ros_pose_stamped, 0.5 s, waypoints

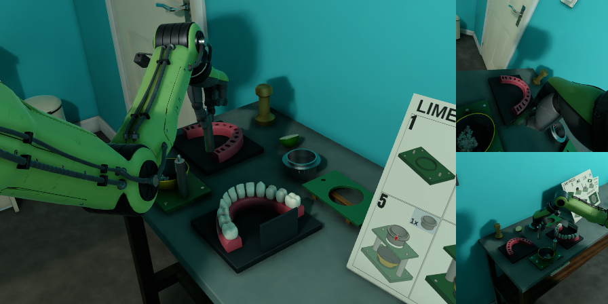R 688 -220 145, 0 0 -100, 99 -17 0, 6, tips 15 31 125, 15 61 126, 6 44 63, -10 42 56. Base. Camera -161 -483 589, 83 22 -51, 22 -97 -7
pose: {position: {x: 0.6883, y: -0.2199, z: 0.1446}, orientation: {x: 0.765, y: 0.644, z: -0.001, w: 0.000}}
gripper: {position: 0.0061}
thumb: {thumb_x: 0.0149, thumb_y: 0.0313, thumb_z: 0.1245}
index: {index_x: 0.0154, index_y: 0.0605, index_z: 0.1258}
middle: {middle_x: 0.0065, middle_y: 0.0443, middle_z: 0.0629}
ring: {ring_x: -0.0100, ring_y: 0.0424, ring_z: 0.0561}
base: {forward: 0.0000, left: 0.0000, turn_left: 0.000}

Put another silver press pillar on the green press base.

pose: {position: {x: 0.6896, y: -0.1070, z: 0.1318}, orientation: {x: 0.660, y: 0.751, z: -0.004, w: 0.000}}
gripper: {position: 0.0000}
thumb: {thumb_x: 0.0161, thumb_y: 0.0467, thumb_z: 0.1195}
index: {index_x: 0.0178, index_y: 0.0455, index_z: 0.1208}
middle: {middle_x: 0.0063, middle_y: 0.0442, middle_z: 0.0634}
ring: {ring_x: -0.0099, ring_y: 0.0416, ring_z: 0.0567}
